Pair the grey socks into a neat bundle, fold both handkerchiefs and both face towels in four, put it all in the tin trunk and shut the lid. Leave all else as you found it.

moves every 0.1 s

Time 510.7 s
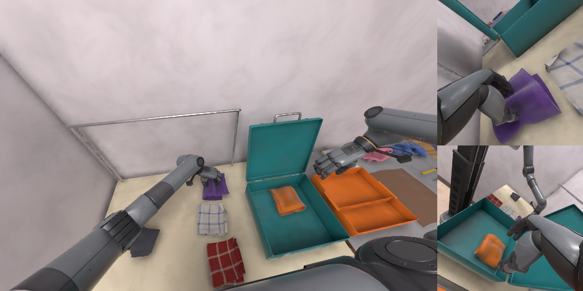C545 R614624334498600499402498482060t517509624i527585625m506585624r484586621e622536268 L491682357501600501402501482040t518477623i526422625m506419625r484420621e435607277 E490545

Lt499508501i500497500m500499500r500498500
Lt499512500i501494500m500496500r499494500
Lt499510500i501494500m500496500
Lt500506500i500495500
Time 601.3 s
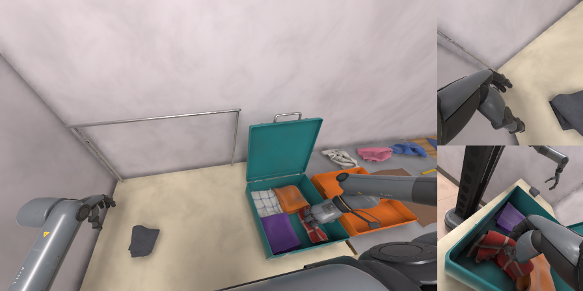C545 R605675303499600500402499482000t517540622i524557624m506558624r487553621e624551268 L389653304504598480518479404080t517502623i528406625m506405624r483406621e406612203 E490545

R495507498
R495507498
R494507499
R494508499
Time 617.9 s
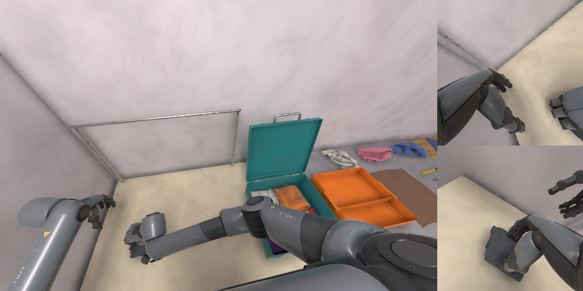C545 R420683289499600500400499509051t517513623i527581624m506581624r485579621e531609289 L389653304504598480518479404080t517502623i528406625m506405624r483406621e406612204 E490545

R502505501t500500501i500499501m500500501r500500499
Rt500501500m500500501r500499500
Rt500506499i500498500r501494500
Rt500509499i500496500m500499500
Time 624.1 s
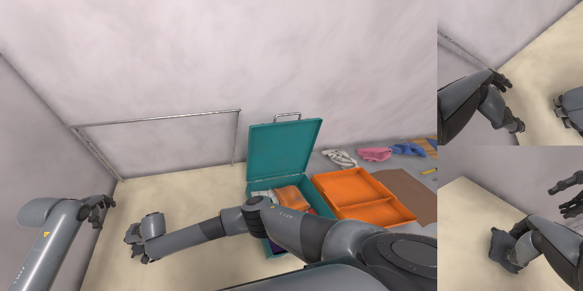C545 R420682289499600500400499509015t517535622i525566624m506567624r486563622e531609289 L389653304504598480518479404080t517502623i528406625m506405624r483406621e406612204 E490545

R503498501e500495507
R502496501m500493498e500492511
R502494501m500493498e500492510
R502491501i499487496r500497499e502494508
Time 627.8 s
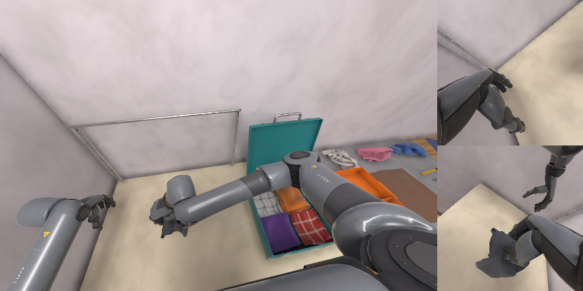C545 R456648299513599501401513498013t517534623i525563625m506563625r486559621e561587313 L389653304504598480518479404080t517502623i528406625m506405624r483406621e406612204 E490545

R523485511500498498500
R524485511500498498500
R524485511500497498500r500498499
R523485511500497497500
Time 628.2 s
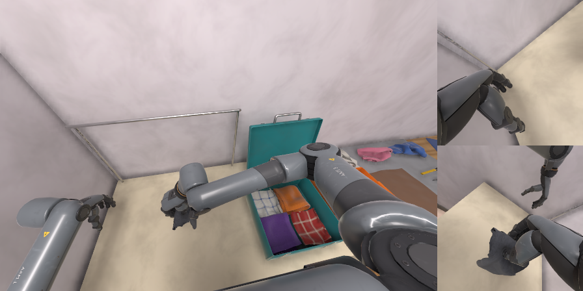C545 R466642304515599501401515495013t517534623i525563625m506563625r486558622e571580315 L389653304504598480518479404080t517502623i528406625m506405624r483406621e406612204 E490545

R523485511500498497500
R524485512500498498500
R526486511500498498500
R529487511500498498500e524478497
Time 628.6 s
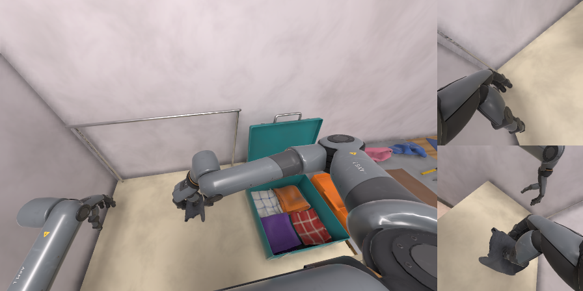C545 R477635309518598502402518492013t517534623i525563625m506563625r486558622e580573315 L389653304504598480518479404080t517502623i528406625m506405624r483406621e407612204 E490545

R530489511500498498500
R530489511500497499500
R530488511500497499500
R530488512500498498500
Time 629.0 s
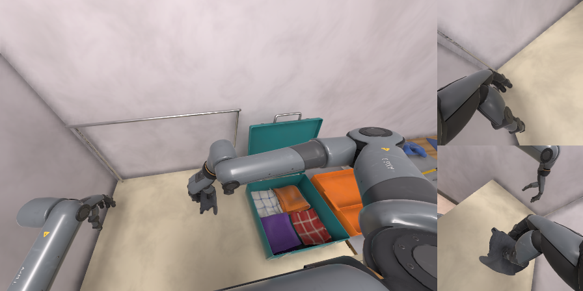C545 R488631313519598503402519489012t517534623i525563625m506563625r486558622e591564311 L389653304504598480518479404080t517502623i528406625m506405624r483406621e406612204 E490545

R530488511500498498500
R528489510500498498500
R517493506
R506498503
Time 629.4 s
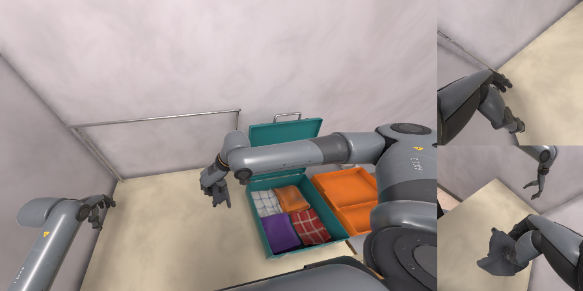C545 R499627318520598504403521486012t518534623i525563625m506563625r486558621e599558306 L389653304504598480518479404080t517502623i528406625m506405624r483406621e406612204 E490545

hold
hold
hold
hold
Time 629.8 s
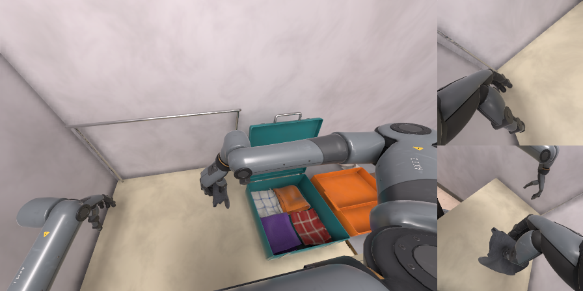C545 R500627318521598503403521486012t518534623i525563625m506563625r486558621e599558306 L389653304504598480518479404080t517502623i528406625m506405624r483406621e407612204 E490545

hold
hold
hold
hold
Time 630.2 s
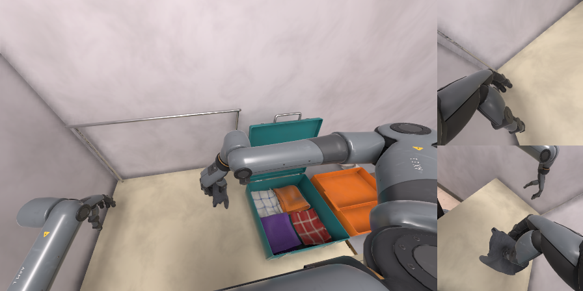C545 R500627318521598504403521486012t518534623i525562625m506563625r486558621e599558306 L389653304504598480518479404080t517502623i528406625m506405624r483406621e407612204 E490545

hold
hold
hold
hold
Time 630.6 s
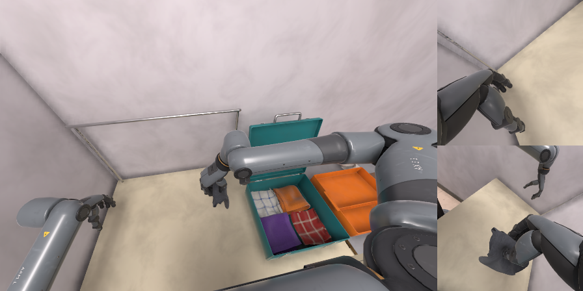C545 R500627318521598504403521486012t518534623i525562625m506563625r486558621e599558306 L389653304504598480518479404080t517502623i528406625m506405624r483406621e406612204 E490545

hold
hold
hold
hold
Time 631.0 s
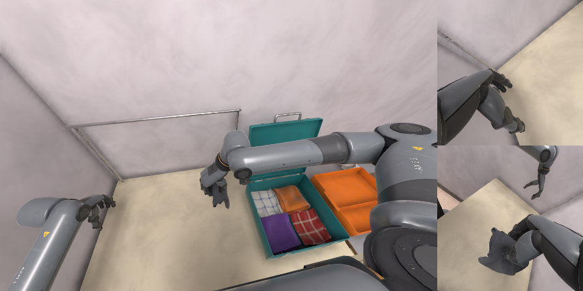C545 R500627318521598504403521486012t518534623i525562625m506563625r486558621e599558306 L389653304504598480518479404080t517502623i528406625m506405624r483406621e407612204 E490545

hold
hold
hold
hold
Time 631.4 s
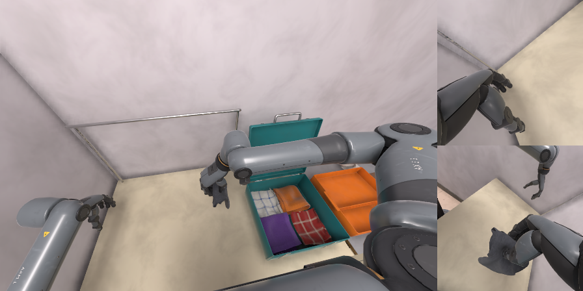C545 R500627318521598504403521486012t518534623i525563625m506563625r486558621e599558306 L389653304504598480518479404080t517502623i528406625m506405624r483406621e407612204 E490545

hold
hold
hold
hold
hold
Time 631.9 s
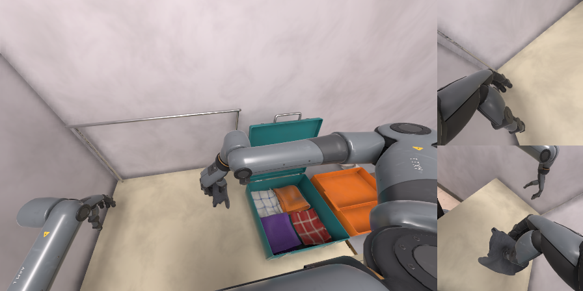C545 R500627318521598504403521486012t518534623i525563625m506563625r486558621e599558306 L389653304504598480518479404080t517502623i528406625m506405624r483406621e406612204 E490545

hold
hold
hold
hold
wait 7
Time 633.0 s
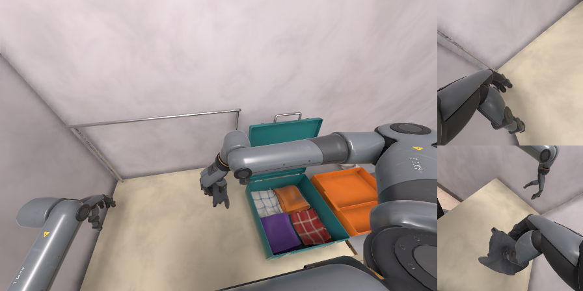C545 R500627318521598504403521486012t518534623i525562625m506563625r486558621e599558306 L389653304504598480518479404080t517502623i528406625m506405624r483406621e406612204 E490545

R513498503500499500500
R526497507
R532496509500499500500
R532496508500498500500
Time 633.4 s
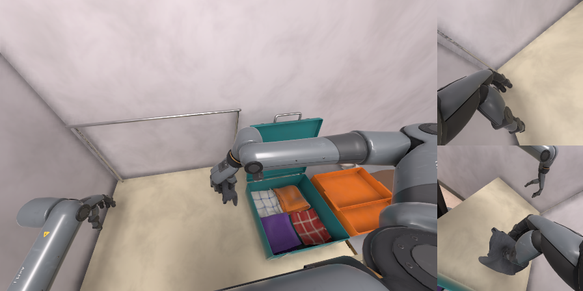C545 R510626321521598504403521485012t518534623i525563625m506563625r486558621e605554301 L389653304504598480518479404080t517502623i528406625m506405624r483406621e406612204 E490545

R531496508
R530496509
R530496509499499499500
R530497508
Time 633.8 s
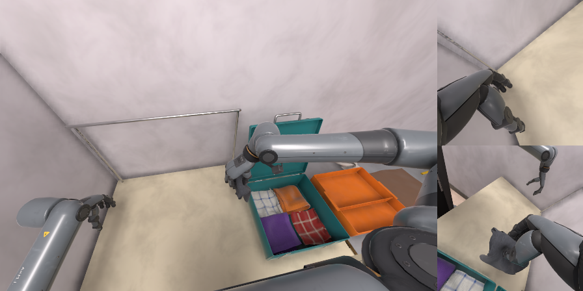C545 R523624324521598504404521483012t518534623i525563625m506563625r486558621e612548293 L389653304504598480518479404080t517502623i528406625m506405624r483406621e407612204 E490545

R528500507500499500500
R526503506
R525504506
R524504506
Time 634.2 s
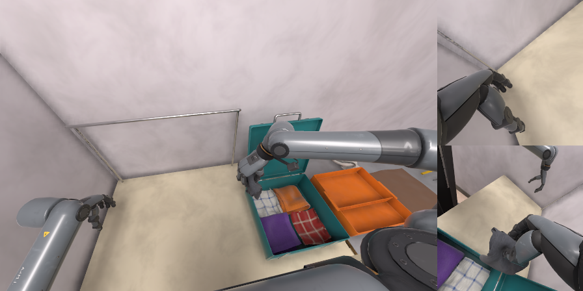C545 R534625327520598504404521483012t518534623i525563625m506563625r486558621e616544286 L389653304504598480518479404080t517502623i528406625m506405624r483406621e406612204 E490545

R524505506
R523506506
R516514504500500499500
R507524501e499506504
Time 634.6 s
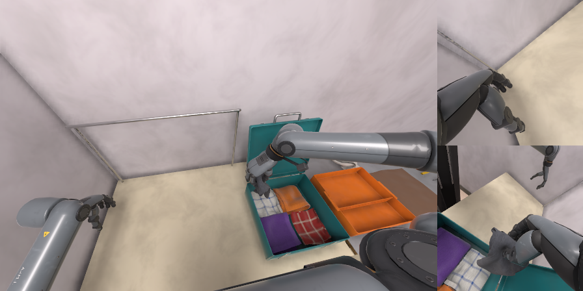C545 R542630329521598504404521483012t518534623i525563625m506563625r486558621e618543282 L389653304504598480518479404080t517502623i528406625m506405624r483406621e406612204 E490545

R503529501e498509507
R501528501
R501525500
R501521500
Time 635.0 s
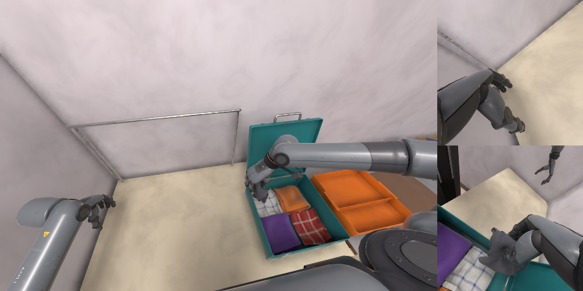C545 R543641329521598504404521482012t518534623i525563625m506563625r486558621e617548285 L389653304504598480518479404080t517502623i528406625m506405624r483406621e407612203 E490545

R501520500
R500519500
R499512500
hold
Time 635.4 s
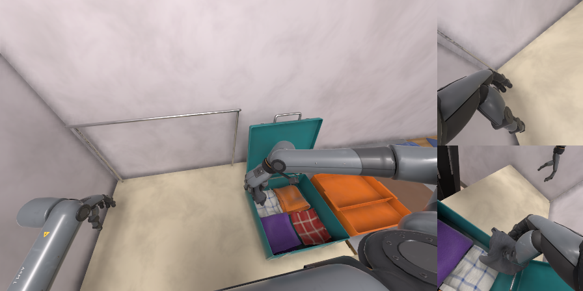C545 R543648329521598504404521483012t518534623i525563625m506563625r486558621e616552287 L389653304504598480518479404080t517502623i528406625m506405624r483406621e406612203 E490545

hold
hold
hold
hold
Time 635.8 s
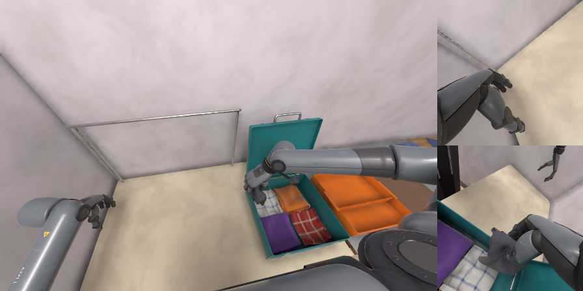C545 R543648329521598504404521483012t518534623i525563625m506563625r486558621e616552287 L389653304504598480518479404080t517502623i528406625m506405624r483406621e406612204 E490545

hold
hold
hold
hold
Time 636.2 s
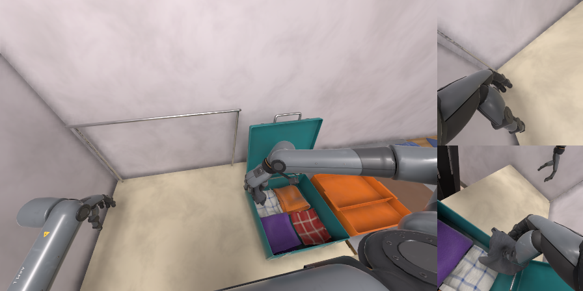C545 R543648329521598504404521483012t518534623i525563625m506563625r486558621e616552287 L389653304504598480518479404080t517502623i528406625m506405624r483406621e406612204 E490545

hold
hold
hold
hold
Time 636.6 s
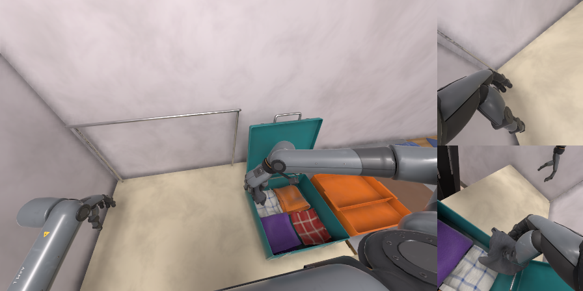C545 R543648329521598504404521483012t518534623i525563625m506563625r486558621e616552287 L389653304504598480518479404080t517502623i528406625m506405624r483406621e406612204 E490545

hold
hold
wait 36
R503505500499500504500
R506509501499500507500
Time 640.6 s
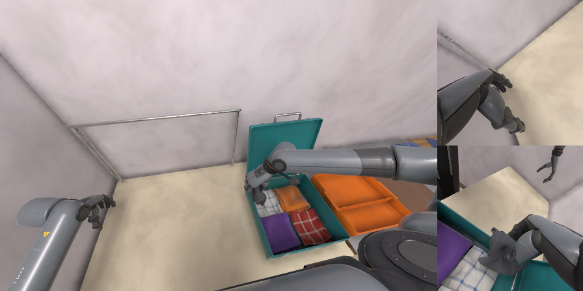C545 R544649329517598503403518482012t518534623i525563625m506563625r486558621e617552286 L389653304504598480518479404080t517502623i528406625m506405624r483406621e407612204 E490545

R508511502499500507500
R508511503499500507500
R507511503498500508500
R507511502498500508500
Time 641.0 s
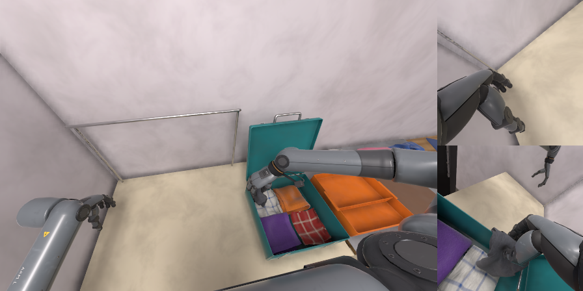C545 R546654330508600502402508482012t518534623i525563625m506563625r486558621e617554285 L389653304504598480518479404080t517502623i528406625m506405624r483406621e406612204 E490545

R506511501499500506500
R505511501500500505500
R504511501500500505500
R505511501499500505500
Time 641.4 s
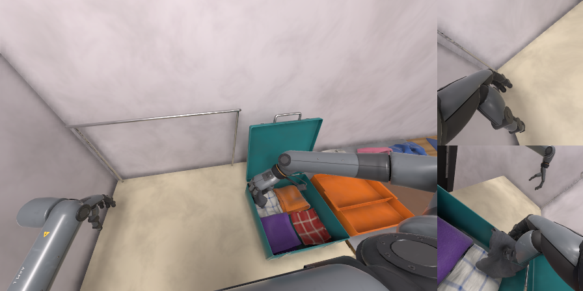C545 R548659330499600501402499482012t518534623i525563625m506563625r486558621e618557284 L389653304504598480518479404080t517502623i528406625m506405624r483406621e406612204 E490545

R509508502
R514507502
R516506503e500499500
R516507503
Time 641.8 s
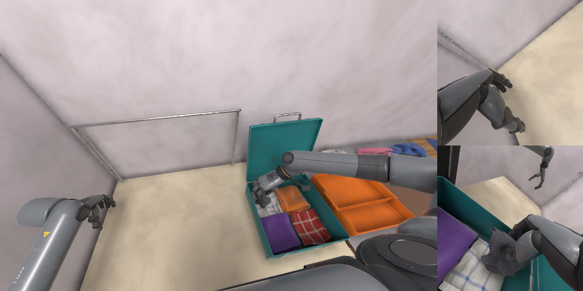C545 R554662332497600500402497482012t518534623i525563625m506563625r486558621e618558284 L389653304504598480518479404080t517502623i528406625m506405624r483406621e406612204 E490545

R515508503
R515510502
R516511503
R515511503
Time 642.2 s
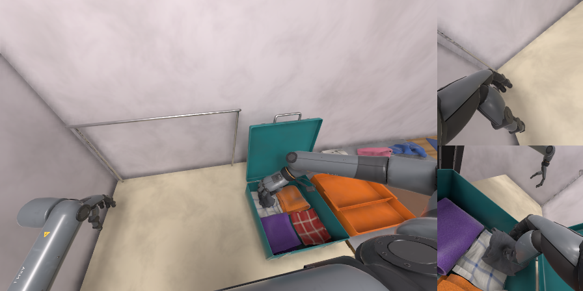C545 R561667333497600500402497482012t518534623i525563625m506563625r486558621e618560284 L389653304504598480518479404080t517502623i528406625m506405624r483406621e407612204 E490545

R510507502
hold
hold
hold
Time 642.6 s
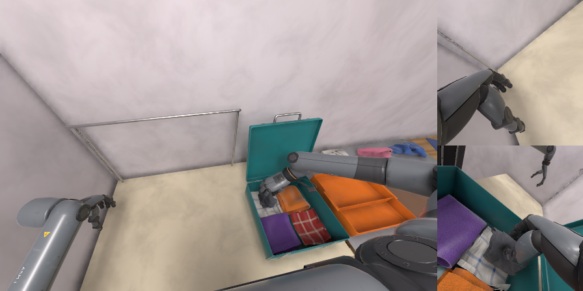C545 R563668333497600500402497482012t518534623i525563625m506563625r486558621e618561284 L389653304504598480518479404080t517502623i528406625m506405624r483406621e407612204 E490545

hold
R505505501
R510511502500499499500
R512514502
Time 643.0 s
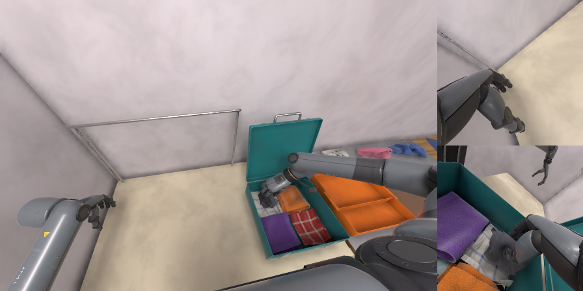C545 R565670334497600500402497482012t518534623i525563625m506563625r486558621e617563284 L389653304504598480518479404080t517502623i528406625m506405624r483406621e407612204 E490545

R512513502500500499500
R507512501
R501511500501500499500
R498511499501500498500
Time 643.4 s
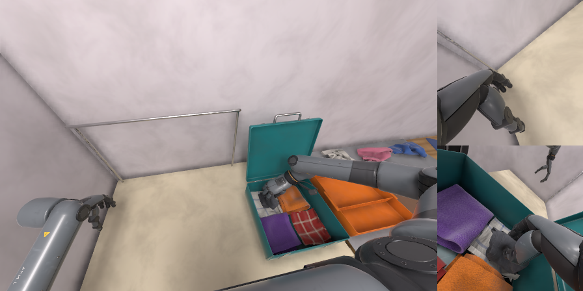C545 R568676334499600500402499482012t518534623i525563625m506563625r486558621e616566284 L389653304504598480518479404080t517502623i528406625m506405624r483406621e406612204 E490545

R498511499
R499510500
R500509500
R500506500
